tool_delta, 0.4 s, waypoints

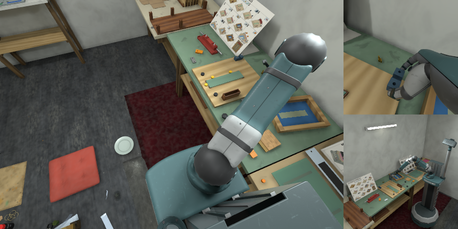R 549 701 638, -14 91 38, 94 0 34, 34, tips 15 14 124, 15 80 126, 6 45 63. Base. Camera 766, 0 87 50, 100 0 0

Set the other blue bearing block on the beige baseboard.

R497501507500500500485t502511499i501488499m500500500 B500500500
